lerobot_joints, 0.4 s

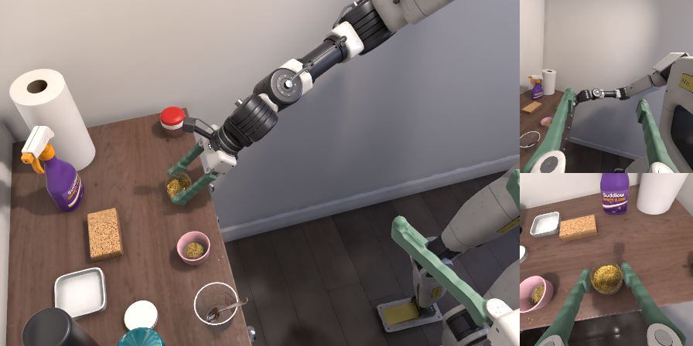R joints 45 27 -38 82 -11 -51 -125, 715 -293 45, 71 -3 -70, -4 -100 0, 60. L joints 49 60 -20 127 -39 32 -99, 427 142 484, 5 -100 -7, -99 -6 15, 124. Torso joints 536. Camera 706 338 905, -16 -57 -80, -96 28 0
{"right_j1.pos": 44.6, "right_j2.pos": 27.3, "right_j3.pos": -38.2, "right_j4.pos": 82.4, "right_j5.pos": -10.6, "right_j6.pos": -51.1, "right_j7.pos": -125.2, "right_grip.pos": 49, "left_j1.pos": 49.2, "left_j2.pos": 59.8, "left_j3.pos": -20.3, "left_j4.pos": 127.0, "left_j5.pos": -39.2, "left_j6.pos": 32.1, "left_j7.pos": -98.8, "left_grip.pos": 100, "t1.pos": 535.9}

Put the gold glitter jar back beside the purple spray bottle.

{"right_j1.pos": 52.4, "right_j2.pos": 24.9, "right_j3.pos": -35.5, "right_j4.pos": 71.0, "right_j5.pos": -17.0, "right_j6.pos": -46.6, "right_j7.pos": -125.5, "right_grip.pos": 44, "left_j1.pos": 49.2, "left_j2.pos": 59.8, "left_j3.pos": -20.3, "left_j4.pos": 127.1, "left_j5.pos": -39.2, "left_j6.pos": 32.1, "left_j7.pos": -98.7, "left_grip.pos": 100, "t1.pos": 535.9}
